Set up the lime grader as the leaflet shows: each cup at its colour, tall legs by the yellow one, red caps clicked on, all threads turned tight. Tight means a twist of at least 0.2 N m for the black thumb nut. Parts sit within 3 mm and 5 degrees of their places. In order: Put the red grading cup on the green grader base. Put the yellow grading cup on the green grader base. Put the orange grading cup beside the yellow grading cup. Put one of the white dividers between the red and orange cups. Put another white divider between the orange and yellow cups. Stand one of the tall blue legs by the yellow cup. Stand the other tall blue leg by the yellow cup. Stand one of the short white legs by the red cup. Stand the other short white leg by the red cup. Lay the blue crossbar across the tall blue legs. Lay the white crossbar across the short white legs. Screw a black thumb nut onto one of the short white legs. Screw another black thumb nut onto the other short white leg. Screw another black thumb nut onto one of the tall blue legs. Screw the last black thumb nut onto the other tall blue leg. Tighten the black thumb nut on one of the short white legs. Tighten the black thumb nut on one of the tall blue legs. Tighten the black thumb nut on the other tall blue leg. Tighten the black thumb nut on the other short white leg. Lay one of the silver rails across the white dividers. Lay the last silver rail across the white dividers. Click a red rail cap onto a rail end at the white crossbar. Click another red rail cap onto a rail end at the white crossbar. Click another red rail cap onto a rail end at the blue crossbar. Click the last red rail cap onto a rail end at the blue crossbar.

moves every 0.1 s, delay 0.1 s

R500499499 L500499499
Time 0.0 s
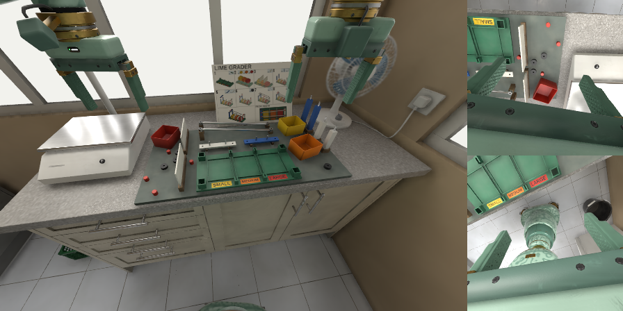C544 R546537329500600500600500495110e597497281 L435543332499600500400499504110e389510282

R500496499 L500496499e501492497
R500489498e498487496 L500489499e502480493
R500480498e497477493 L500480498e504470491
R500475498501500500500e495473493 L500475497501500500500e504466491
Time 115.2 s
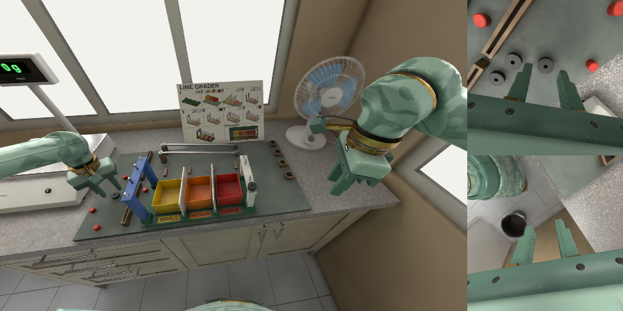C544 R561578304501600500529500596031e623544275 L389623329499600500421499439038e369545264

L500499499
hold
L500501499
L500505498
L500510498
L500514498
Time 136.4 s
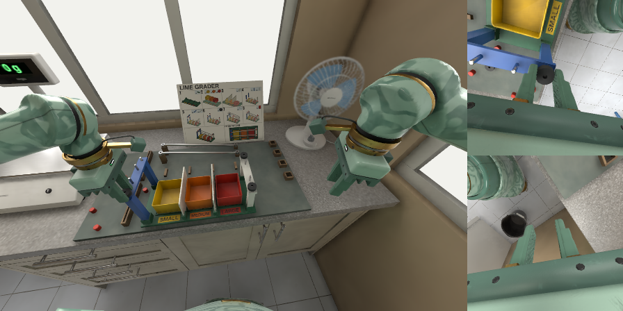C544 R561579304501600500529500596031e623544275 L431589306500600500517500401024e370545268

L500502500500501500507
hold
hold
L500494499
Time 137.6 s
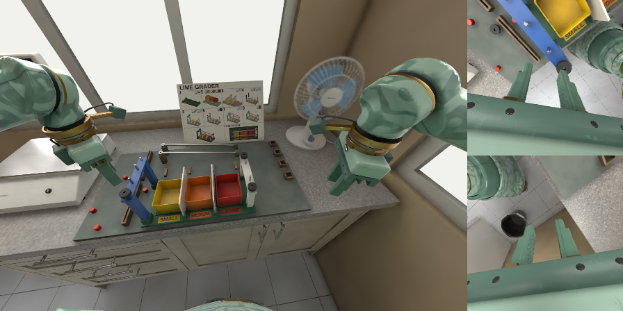C544 R561578304501600500529500596031e623544275 L424579313500600499577499436038e370540267

L482501518500449501500
L483501518500450500500
L483501518501450500500
L482501517500450501500
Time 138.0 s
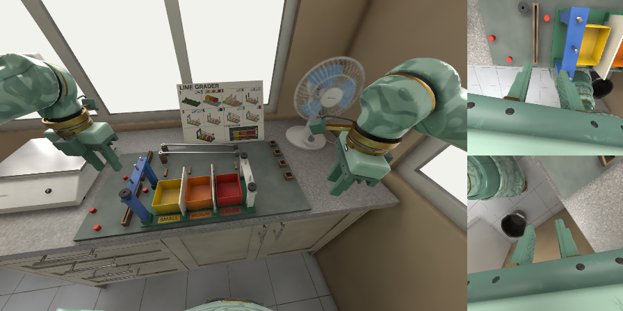C544 R561578304501600500529500596031e623544275 L416580321500600499600500505038e370539267

L482501518500449501500
L483501518500449501500
L483501518501449501500
L483502517501450501500e502494504
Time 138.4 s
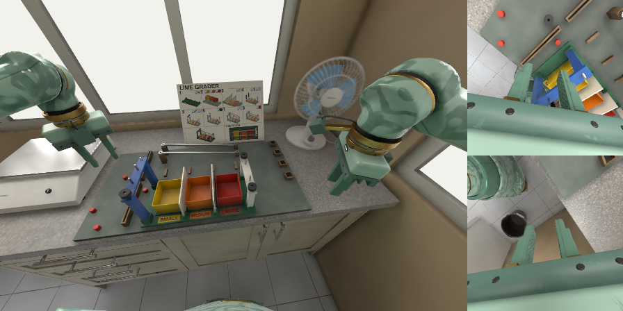C544 R561579304501600500529500596031e623544275 L408581328499600499569501572038e371537268

L483503517501450500500e502493504
L483513517500453500500
L486529514500459500500
L490546510500471501500
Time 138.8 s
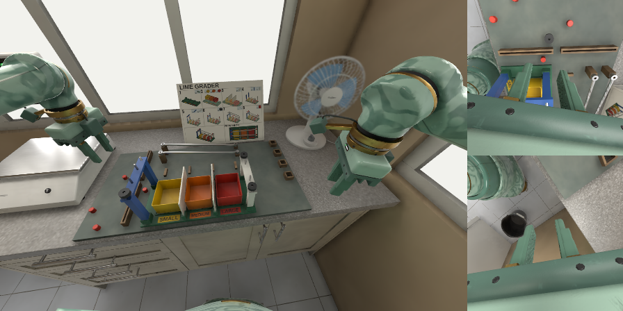C544 R561578304501600500529500596031e623544275 L401584335499600499505501600038e372535270

L495558504501486501500
L499563500501497500500
L501562498
L501552499
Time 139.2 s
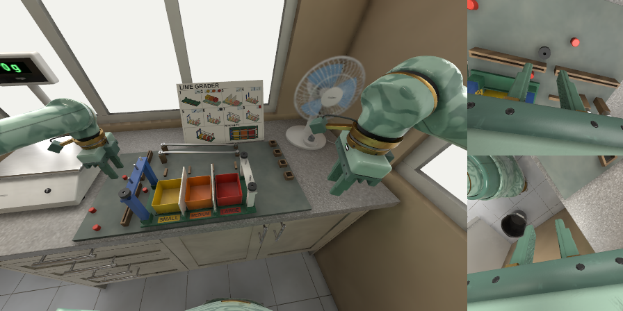C544 R561578304501600500529500596031e623543275 L399609337499600499485501599038e372542271

L501536499
L501520499
hold
hold
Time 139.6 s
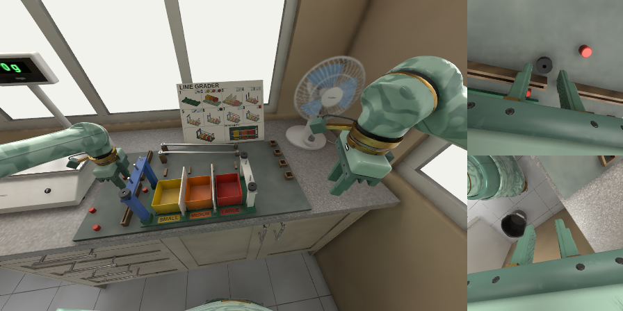C544 R561578304501600500529500596031e623543274 L399622337499600499486501599038e374548273

L500500499
hold
L500502499
L500505499
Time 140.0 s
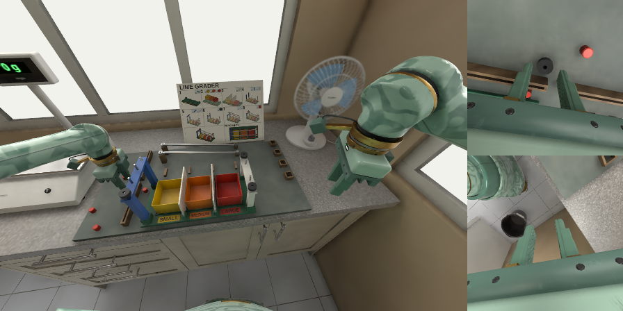C544 R561578304501600500529500596031e623544275 L399622337499600500487500599038e373548272

L500510499
L500514500
L500514500
L500510499
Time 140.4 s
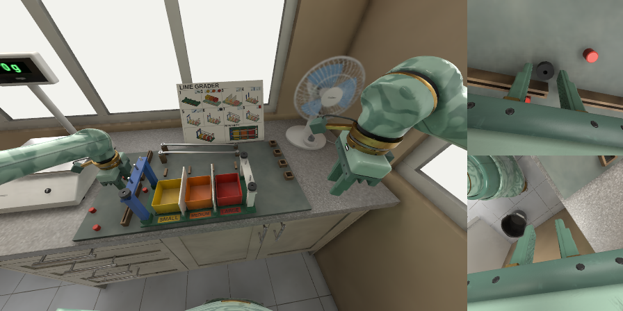C544 R561578304501600500529500596031e623543275 L399627337499600499487500599038e374550273

L500505499
hold
L501500500
L501500500500500500462
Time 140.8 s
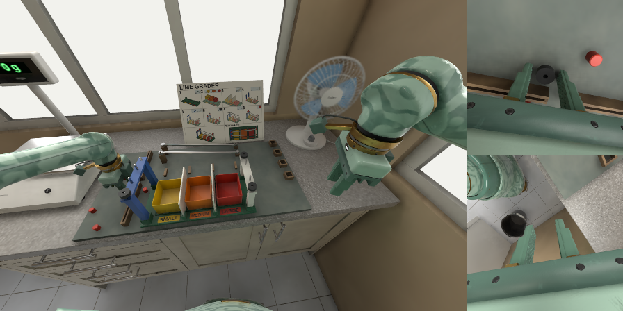C544 R561578304501600500529500596031e623544275 L399629337499600500487500599038e374551273

hold
hold
hold
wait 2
L500490499
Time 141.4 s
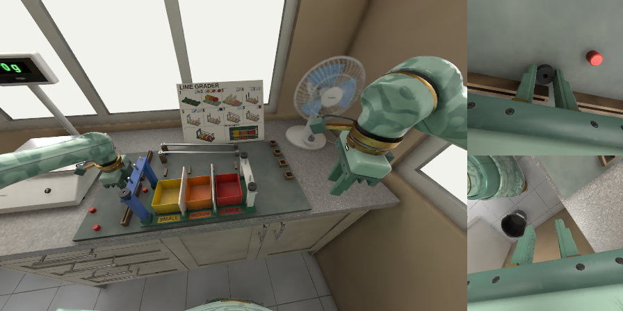C544 R561578304501600500529500596031e623544275 L399629337499600499487500599026e375551273

L500478499
L499461500e495483495
L499448500
L500439500
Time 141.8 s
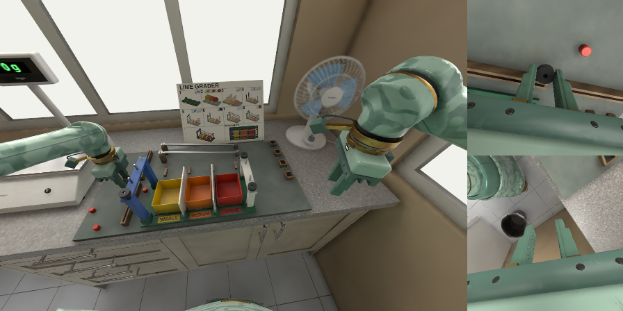C544 R561578304501600500529500596031e623543275 L399618337499600500487500599026e373547272

L501436500
L502437500499494500500
L505443500499485500500
L510459500500471500500
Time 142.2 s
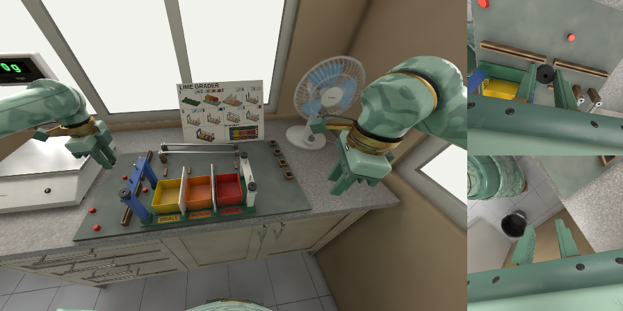C544 R561578304501600500529500596031e623543275 L400592337499600500480500598026e372539270

L514476500500459500500
L516489500499452500500
Re500501500 L516496500499451500500e506488507
L517499500500451500500
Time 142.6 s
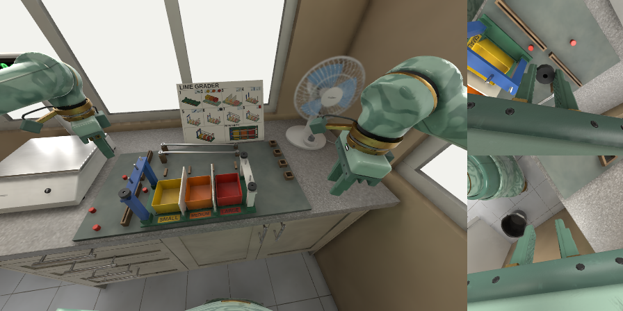C544 R561578304501600500529500596031e623543275 L405583337499600500428499570026e373533273

L517499500501451500500
L517499500500451499500
L516499500500451499500
L516499500500451500500
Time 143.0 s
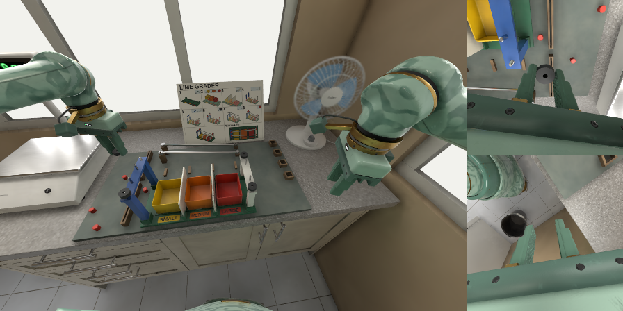C544 R561578304501600500529500596031e623544275 L413582338499600500400499505026e376529275

L516499500500451500500
L516500500500452500500
L516500500500452500500
L517499500500451500500
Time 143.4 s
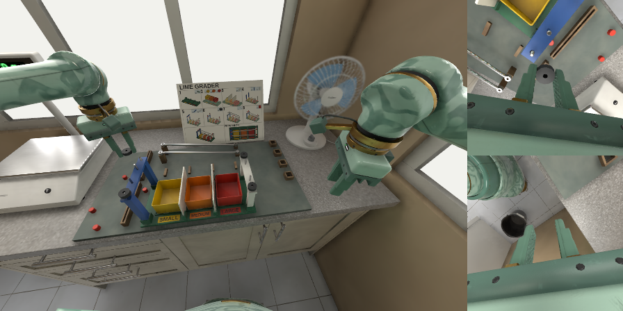C544 R561578304501600500529500596031e623544275 L419583338498600499422498438026e379525278

L515500499501453499500
L511504499501465499500
L506508500500479500500
L503507500500491500500
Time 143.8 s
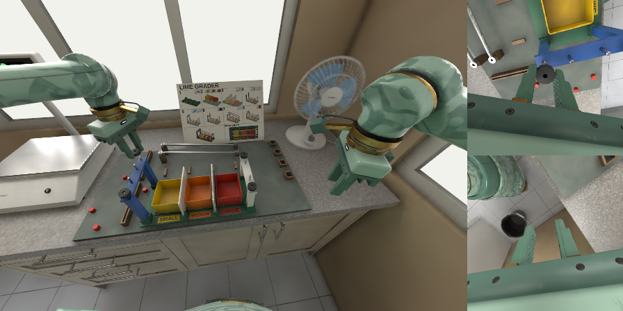C544 R561578304501600500529500596031e623544275 L425584338499600500469500405026e381521281

hold
hold
hold
hold
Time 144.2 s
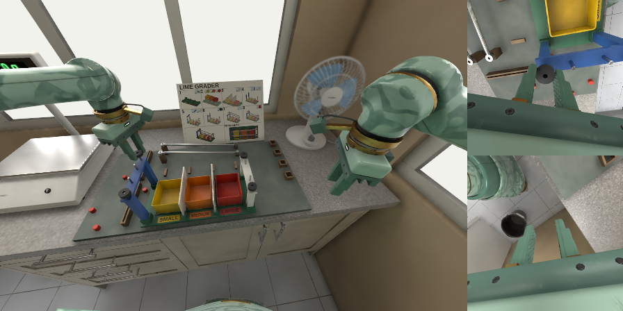C544 R561578304501600500529500596031e623544275 L425585338499600500474500404026e382521281

L500501500
L500503500
L500505499e501499501
L500507499
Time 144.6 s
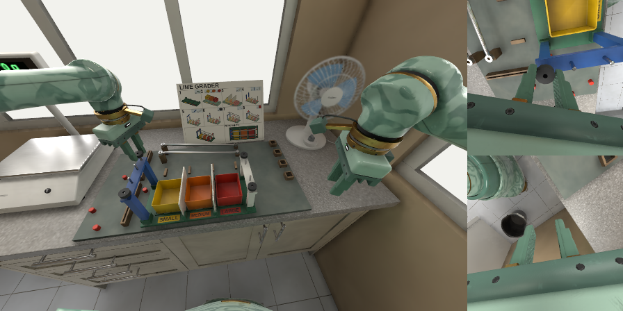C544 R561578304501600500529500596031e623544275 L425586338499600500474500404026e382522281

L500507500
L499507500
L500504499
L500502499
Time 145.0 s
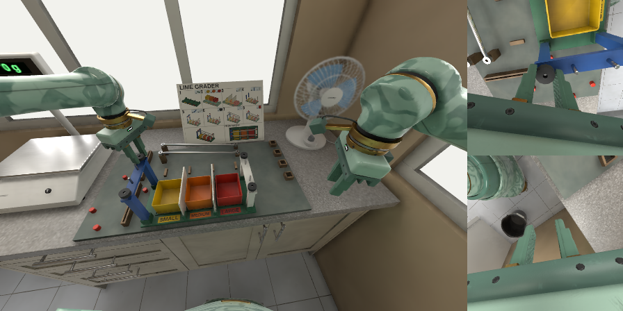C544 R561578304501600500529500596031e623544275 L425589338499600500473500404026e382522282

hold
hold
hold
L500502499500517500500
L500502500500535500500
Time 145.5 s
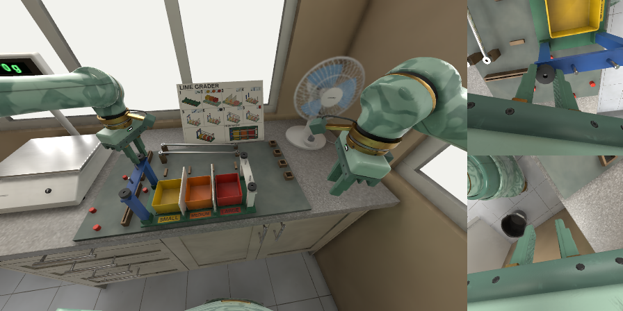C544 R561578304501600500529500596031e623544275 L425589338499600500473500404026e382523282

L499502500500549500500
L499502500500555500500
L500502500500560500500
L500502500500560500500
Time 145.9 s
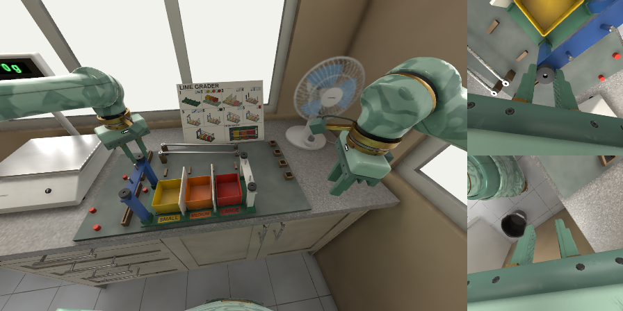C544 R561578304501600500529500596031e623544275 L425589338499600500421500438026e381526282

L500502500501560500500
L500502500501561500500
L500502500501560500500
L500502500501560500500
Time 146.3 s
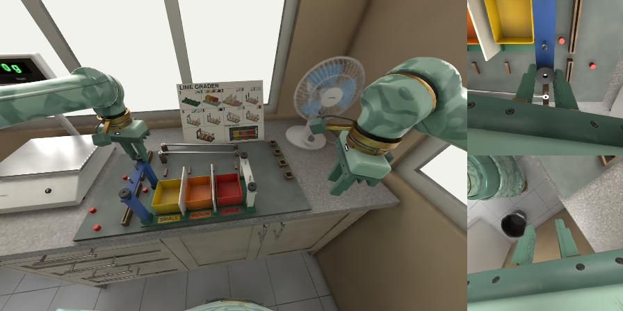C544 R561578304501600500529500596031e623544275 L425589338500600501402499521026e380531282

L500502500501560500500e499508500
L500502500500560500500
L499502500500561500500
L499502499501561500500
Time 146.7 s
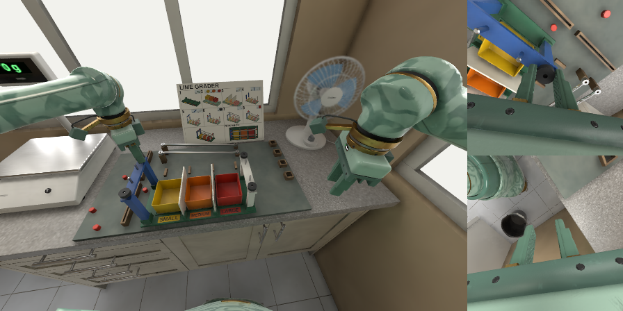C544 R561578304501600500529500596031e623544275 L426589338500600500453500588026e380534282

L500502499501560500500
L500502500501560500500
L500502500501560500500
L499502500502560500500
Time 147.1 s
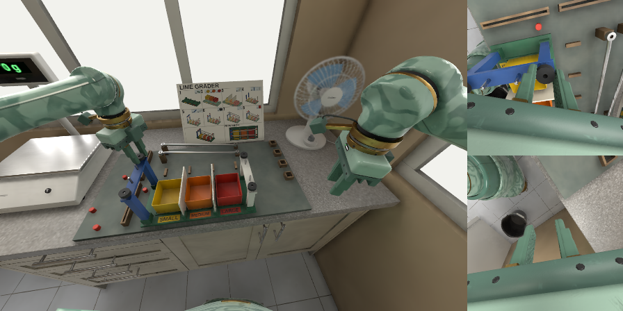C544 R561578304501600500529500596031e623544275 L426589338501600499539500592026e380539283

L499502500502560500500
L500502500501560500500
L500502500501560500500
L500502500501561499500e500509499
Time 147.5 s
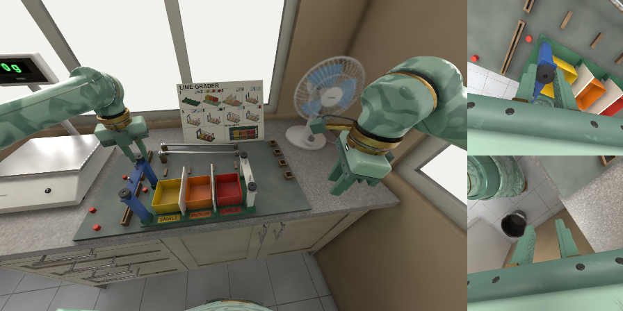C544 R561578304501600500529500596031e623544275 L426589338500600499595500530026e380543283

L499502500501560499500
L500502500501559500500
L500502500501553500500
L500502500500544500500
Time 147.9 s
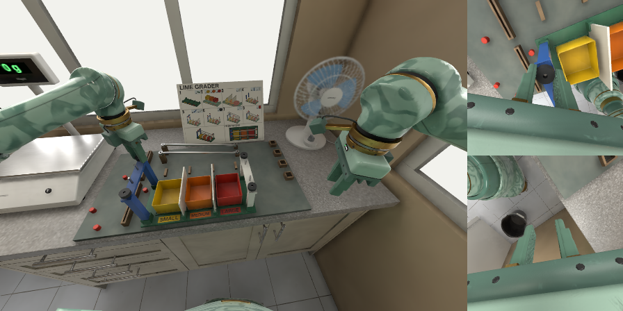C544 R561578304501600500529500596031e623544275 L425589338500600499584500446026e381547283

L499502500500527500500
hold
hold
hold
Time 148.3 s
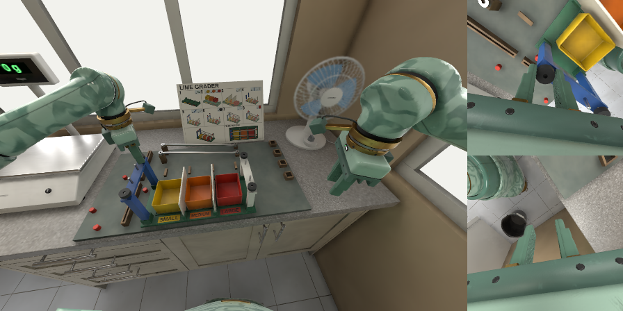C544 R561578304501600500529500596031e623544275 L425589338500600499555500417026e381549283

L500502500500500500510
L500502500500500500505
hold
hold
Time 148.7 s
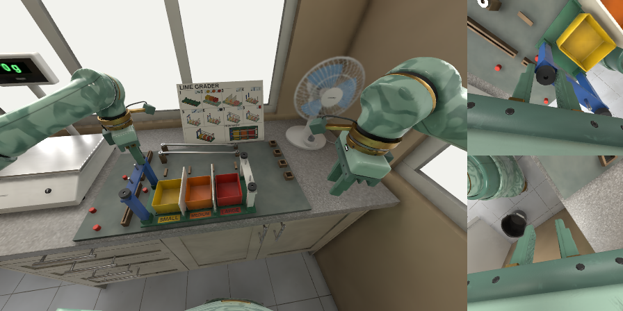C544 R561578304501600500529500596031e623544274 L425590338500600499555500417031e381549283

R498500500500491500500 L500499499500491500500
R494502501500477500500 L500499499500475500500
R489503503500464500500 L500499500500459500500
R486503504500455499500 L500499500499448500500
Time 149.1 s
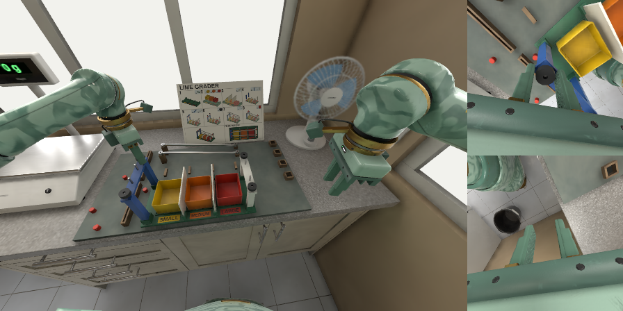C544 R559579304501600500507500600031e622543275 L425590338500600499574500433031e381549283

R485504503500450499500 L500499500499443500500
R485504503500448500500 L500500499500441500500
R485503503500449500500 L500500499500441500500
R485503504500449500500 L500499499500441500500
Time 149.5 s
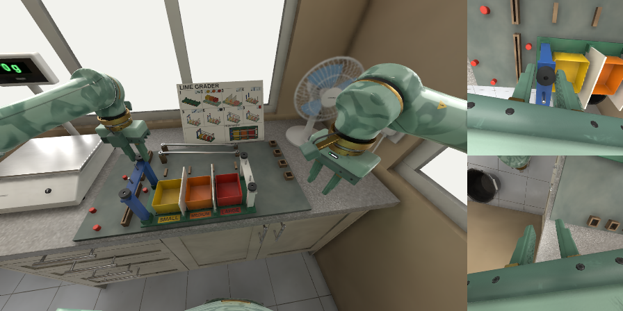C544 R553581306501600500438501579031e619540280 L425590338500600500600500510031e380544283

R485504504500450500500 L500499500499441500500
R486504504500449500500 L500500500499440499500
R486504503500449500500 L500500500500440499500
R485503503500449500500 L500499499500441500500
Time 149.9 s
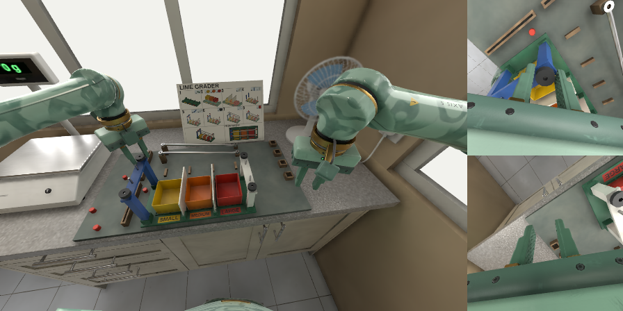C544 R547583308502600500401502515031e614536284 L425590338501600500556499583031e380540282

R485504503500449500500 L500499499499441500500
R485504504499449501500 L500499500499441500500
R485504504499450501500 L500499500499441500500
R485503504500449500500 L500499500499441500500
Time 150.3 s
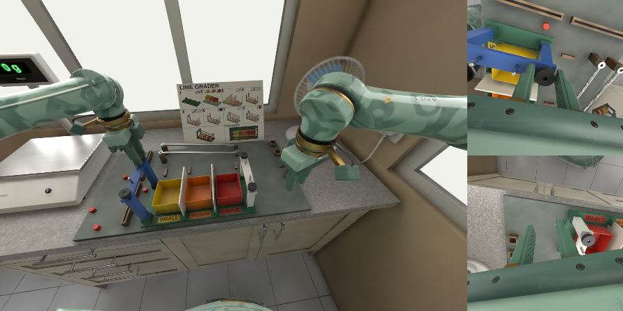C544 R540584310501600499417501444031e609533288 L425590338500600501473499596031e379537282

R485504503501449500500 L500500499499441500500
R485504503500449500500 L500500499499441500500
R486504503500449500500 L500499500500441500500e501488500
R486503504500449501500 L500499500500440500500
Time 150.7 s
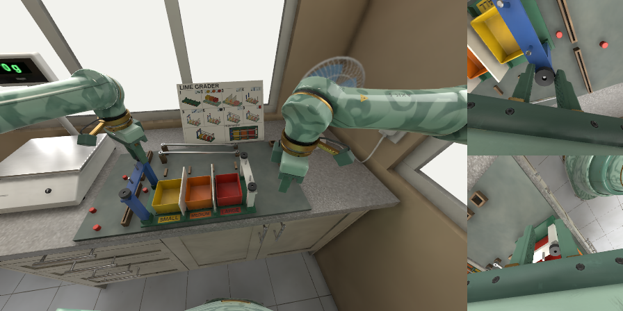C544 R534586311502600500478501402031e603529292 L425590338500600500409500541031e380533282

R485503504500449501500 L500499499500441500500
R485504503500449500500 L501500499499441500500
R485504503500449500500 L500500500499441500500
R485504504499449500500 L500500500500441500500
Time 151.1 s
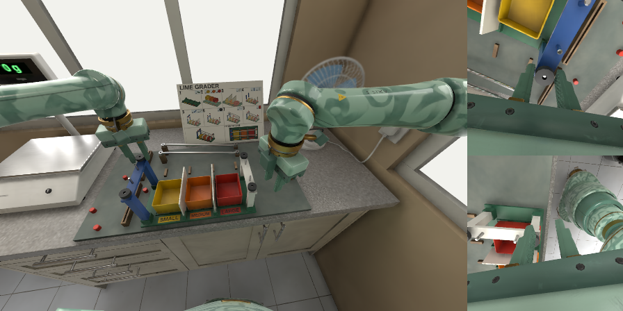C544 R528588313502600501551500414031e597526295 L425590338499600500410499456031e381529282

R485503504500449500500 L500499499500445500500
R486503503500449500500 L500499499500451500500
R486504503500449501500 L500499499500465500500e502490499
R485504503500449500500 L501500499500484499500
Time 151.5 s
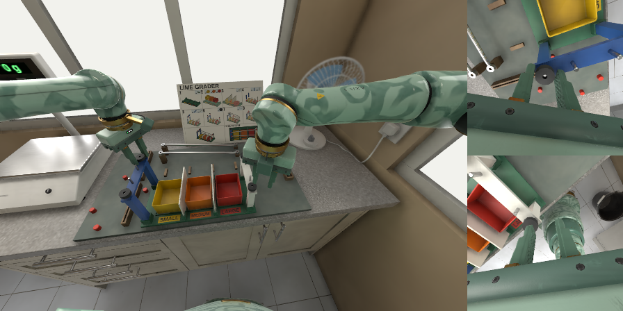C544 R521590315501600500596499472031e590523298 L425590338499600500465499406031e382525282

R486503504500453500500
R488503503500460500500 L500499500500500500500
R492502501500473500500
R497500500500488500500
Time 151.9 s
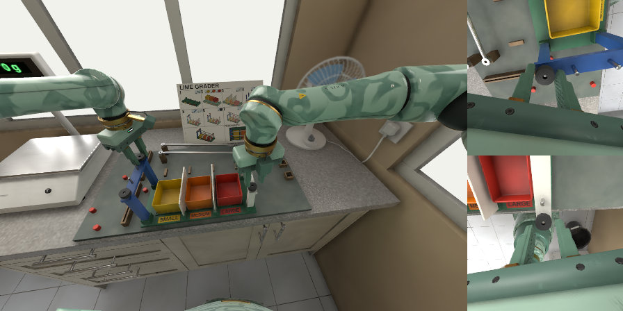C544 R516591317501600500594499535031e584522299 L426590338499600500473500404031e382523282

hold
L500500499
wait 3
L500499499
hold
L500499499
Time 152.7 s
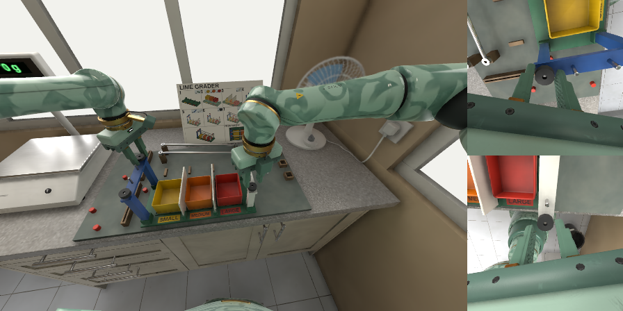C544 R515591317501600500592499540031e583521300 L425590338499600500472500404031e382523282

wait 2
R500507499
R501513499
R501514499
R500511500
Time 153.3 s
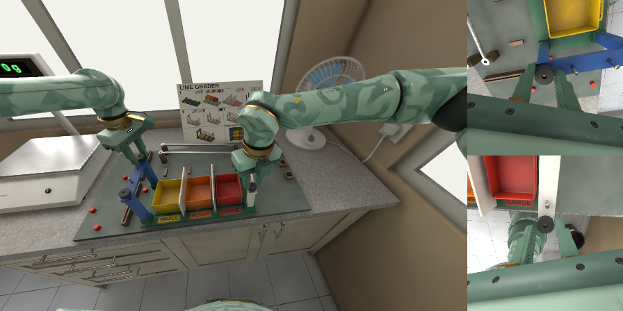C544 R516594317501600500592499540031e583523300 L425590338499600500472500404031e382523282

R500507499500500501500
R500502499
hold
hold
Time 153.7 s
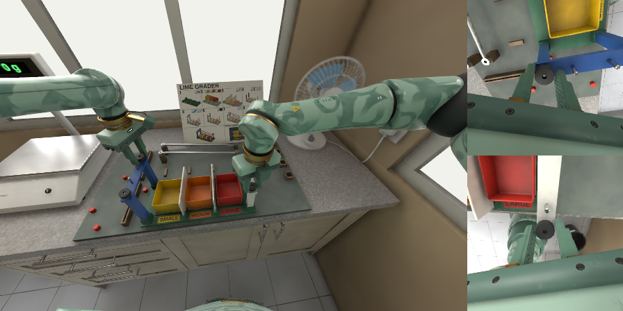C544 R516598316501600500592499540031e583525300 L425590338499600500472500404031e382523282

R500500500500500500469 L500500500500500500469
hold
L500499499
hold
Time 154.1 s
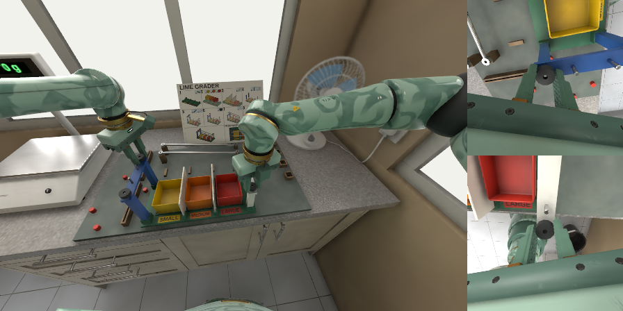C544 R516597317500600500592500540025e583525300 L425590338499600500472500404025e382523282

hold
hold
R500500499500517500500 L500499500500517500500
R500500499500535500500e501508501 L500499500500535500500
R500500499500548500500 L500499500500548500500
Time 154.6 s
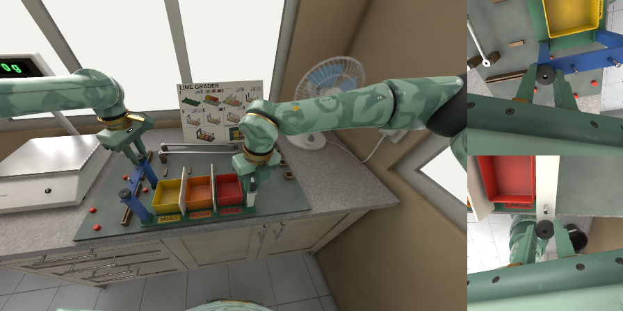C544 R516597317500600500595500531025e584525300 L425590338499600500463500407025e382523282

R500500500499555500500 L501499499501555500500
R500500499499559500500 L501499499501559500500
R500500499499559500500e503515501 L500499499501559500500
R500500499499559500500 L500499500500559500500
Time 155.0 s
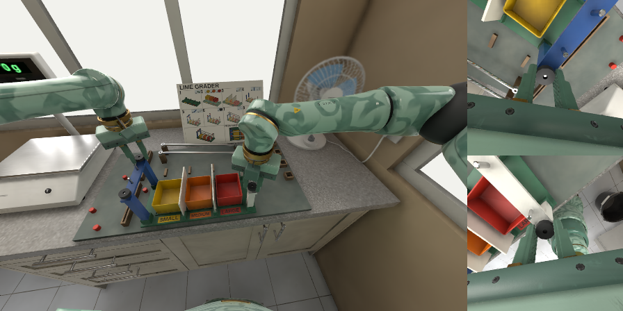C544 R516597317500600500590499456025e585529301 L425590338499600500409499459025e381528282

R500499499499560500500 L500499500500560500500
R500499499499560500500 L501500499501560500500
R500500499499559500500 L500500499501559500500
R500500499499559500500 L500499499501559500500
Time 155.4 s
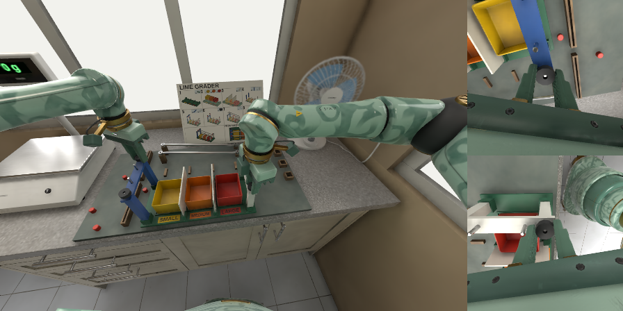C544 R516598316500600499523499403025e586535301 L425590338500600501410499544025e380532282

R500500499499560500500 L500499499500559500500
R500499499499559500500e501517500 L500499499500559500500e500506500
R500499499499559500500 L501499499500559500500
R500499499499559500500 L501499499501559500500
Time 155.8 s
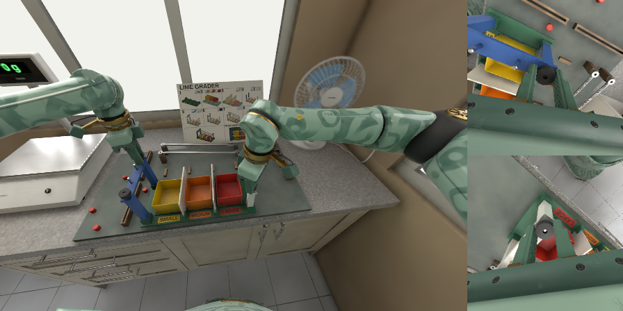C544 R516598317499600500440500420025e586541301 L425590338500600500476500597025e380536282

R500499499499559500500 L500499499501559500500
R500500499499559501500 L499499499500559500500
R499500499499560501500 L500499500500559500500
R499500499499560501500e497520498 L500500499501560500500
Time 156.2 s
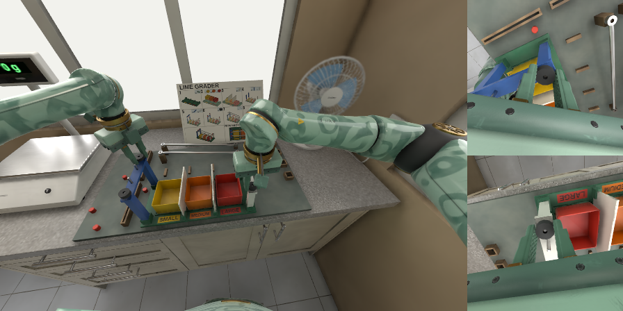C544 R516597317500600501400500494025e586547301 L425590338501600500559500581025e380540282

R499499500499559501500 L500500499501559500500
R499499500500559501500 L500499499501559500500
R500499500500560500500e499509499 L500499500501560500500
R500499500500559501500e500501500 L500499500501559500500
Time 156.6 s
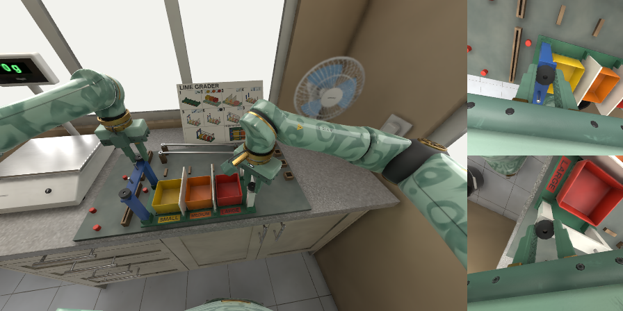C544 R516598317500600500432500573025e585555300 L425590338500600499600500507025e380544283

R500499500500558501500e500499500 L500499499500558500500
R500499500500552500500 L500499499500552500500
R500499500500543500500 L500500500500543500500
R500500500500526500500 L500500500500525499500
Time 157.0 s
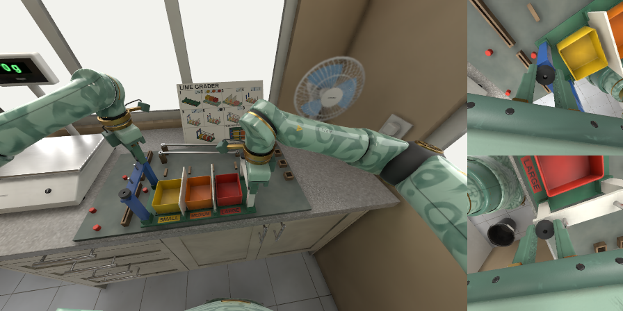C544 R516598317501600500508500600025e584556300 L425590338499600499572500431025e381549283

L500499499500510500500
hold
hold
hold
